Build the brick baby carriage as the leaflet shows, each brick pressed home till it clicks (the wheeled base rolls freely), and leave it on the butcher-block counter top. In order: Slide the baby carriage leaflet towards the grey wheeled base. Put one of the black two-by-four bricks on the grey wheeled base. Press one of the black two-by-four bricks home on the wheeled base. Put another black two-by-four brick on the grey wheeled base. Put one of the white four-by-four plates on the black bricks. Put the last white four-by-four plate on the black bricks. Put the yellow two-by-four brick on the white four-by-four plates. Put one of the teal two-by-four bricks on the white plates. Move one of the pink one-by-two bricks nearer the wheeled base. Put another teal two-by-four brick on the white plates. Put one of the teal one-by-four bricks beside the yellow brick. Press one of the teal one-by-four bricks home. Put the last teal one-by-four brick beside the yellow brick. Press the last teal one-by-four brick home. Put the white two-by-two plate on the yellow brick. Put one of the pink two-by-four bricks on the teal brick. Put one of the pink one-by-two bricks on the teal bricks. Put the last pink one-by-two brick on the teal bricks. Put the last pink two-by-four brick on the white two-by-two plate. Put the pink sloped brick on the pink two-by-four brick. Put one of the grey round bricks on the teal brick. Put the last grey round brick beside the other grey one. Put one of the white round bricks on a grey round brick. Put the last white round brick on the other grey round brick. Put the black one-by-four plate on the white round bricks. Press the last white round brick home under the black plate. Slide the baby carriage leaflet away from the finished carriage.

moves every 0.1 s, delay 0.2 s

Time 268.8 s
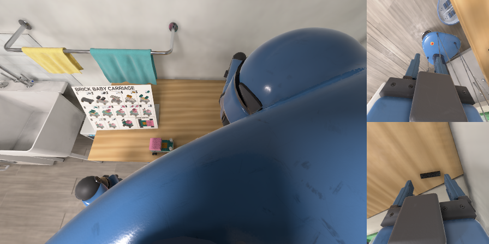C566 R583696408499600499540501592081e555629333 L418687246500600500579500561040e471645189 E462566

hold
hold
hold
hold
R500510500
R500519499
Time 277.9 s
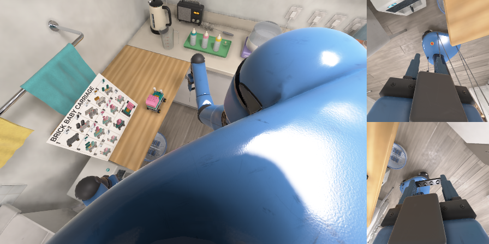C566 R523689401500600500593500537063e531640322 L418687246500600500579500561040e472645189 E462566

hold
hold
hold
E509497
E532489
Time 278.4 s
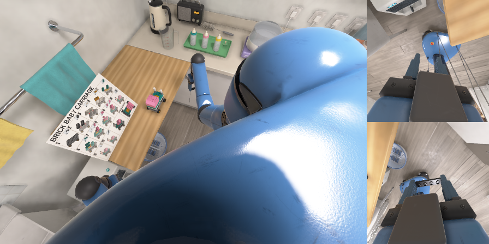C566 R522690400500600500593500537063e531640321 L418687246500600500579500561040e471645189 E462566

E565477
E593467
E607462
E601465
E576474
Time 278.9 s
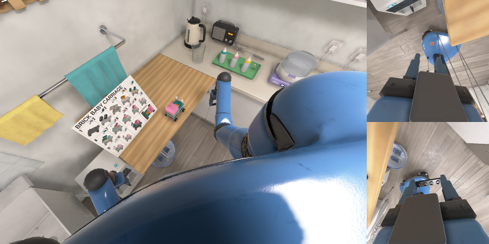C560 R568691385500600500600500509063e554641307 L424689267500600500593500536040e459647197 E478560

hold
hold
hold
hold
hold
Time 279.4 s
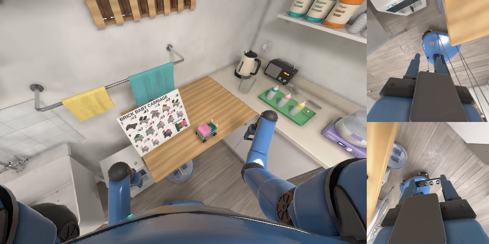C554 R613693354500600500597500477063e575643285 L439691287500600500600500505040e450649210 E497554

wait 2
R489494505500504500500
R477488511500509500500
R466484516500512500500
R457480519500515500500
R452479521500518500500
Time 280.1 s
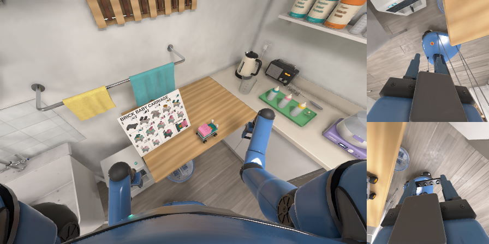C553 R607690357500600500595500468063e573643286 L439690288500600500600500504040e450649211 E497554

R451479523500519501500
R451480524500519501500
R450483523500519500500
R449487523500519500500
R451491522500518501500
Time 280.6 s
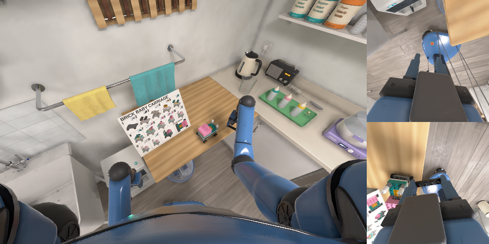C553 R580679370500600500578500438063e565641293 L439691288500600500600500504040e450649210 E497554

R458495520501516501500
R466499516501513500500
R479505509500508500500
R490510504500504501500
R497508501
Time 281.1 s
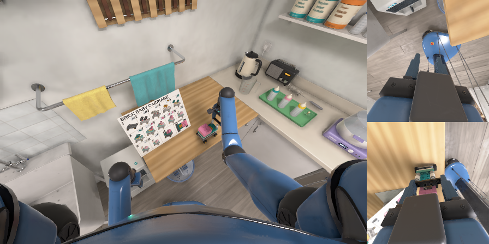C553 R558676381501600500557499418063e556635302 L439691288500600500600500504040e450649210 E497554

hold
hold
R500499500
hold
hold
hold
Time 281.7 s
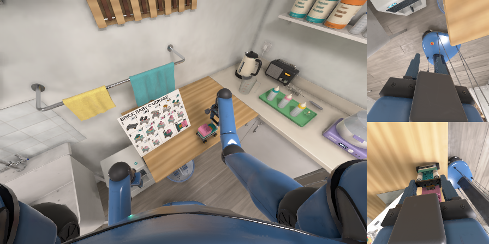C553 R556679381500600500555500416063e554635303 L439691288500600500600500504040e450649210 E497554

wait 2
R506500492
R512500483
R515500477
R516500476
R514501480
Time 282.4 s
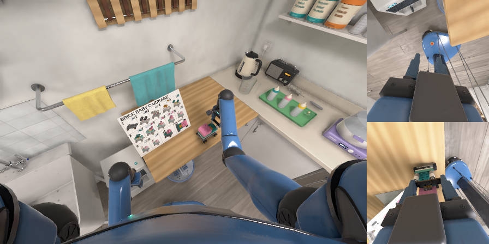C553 R559679378500600500555500416063e556637300 L439691288500600500600500504040e450649210 E497554

R511501485
R506502493
R501503498
R499503500
hold
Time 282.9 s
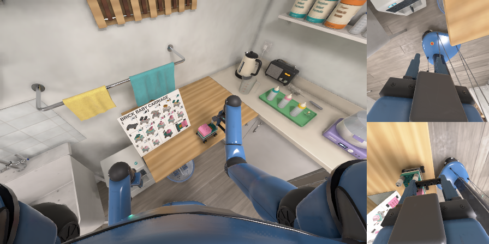C553 R565679369499600500555500416063e558642292 L439690288500600500600500504040e450649211 E497554

R500502500
hold
R500502500
R500503500
hold
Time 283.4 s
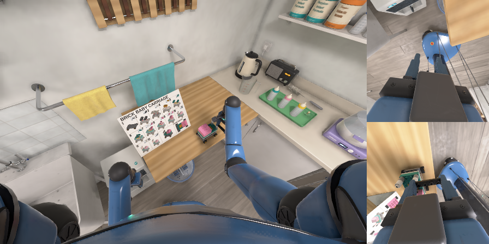C553 R565680369500600500555500416063e558642292 L439691288500600500600500504040e450649210 E497554

R500503500
hold
hold
hold
hold
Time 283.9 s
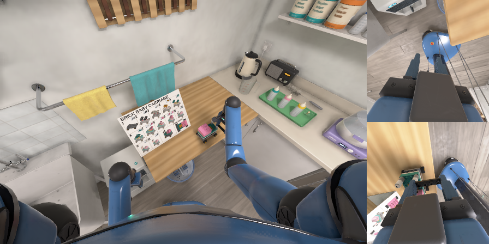C553 R565681369499600501555501416063e558643292 L439691288500600500600500504040e450649211 E497554

R500500500
R499497501
R496495507
R491494514
R486496520
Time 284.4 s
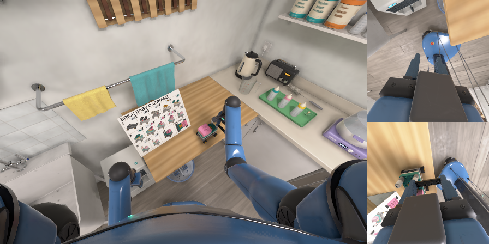C553 R565680369500600500555500416063e558642292 L439691288500600500600500504040e450649210 E497554

R484499524
R485501522
R489502517
R495502509
hold
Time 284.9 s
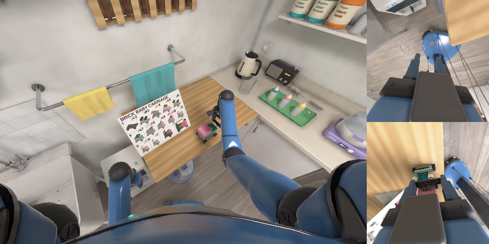C553 R558679379500600499555499416063e555636301 L439691288500600500600500504040e450649210 E497554

R500499499
hold
hold
hold
hold
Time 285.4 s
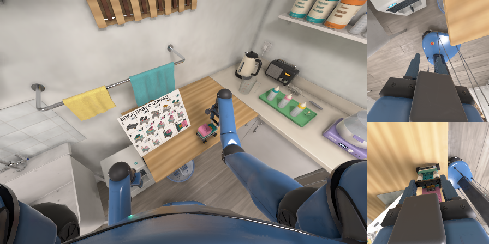C553 R556679382500600500555500416063e555635303 L439690288500600500600500504040e450649211 E497554

R500500500
R500501500
R500502500
hold
R499501500
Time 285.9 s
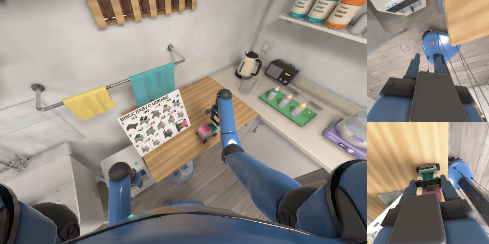C553 R556680382500600500555500416063e555635303 L439691288500600500600500504040e450649210 E497554

hold
R500501500
R500502500
hold
R500503500
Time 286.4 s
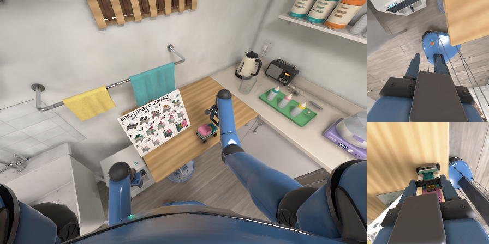C553 R556680382500600500555500416063e555635303 L439691288500600500600500504040e450649210 E497554

R501504500
hold
R500506500
R500507499499500500500
R500500500500500500500
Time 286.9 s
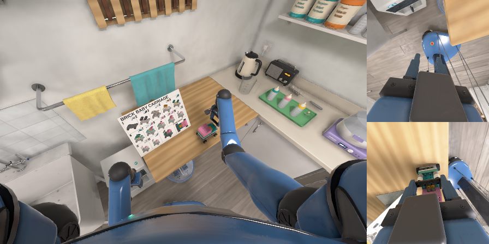C553 R556680382500600500555500416063e555635304 L439691288500600500600500504040e450649211 E497554

hold
hold
hold
hold
hold
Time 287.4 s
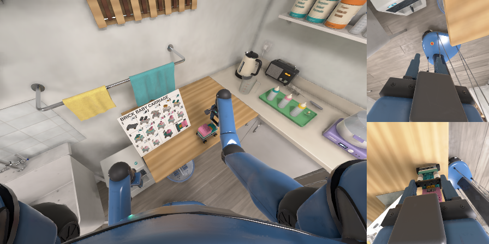C553 R556680382500600499555499416063e554635303 L439691288500600500600500504040e450649210 E497554

hold
hold
hold
R501500499
hold
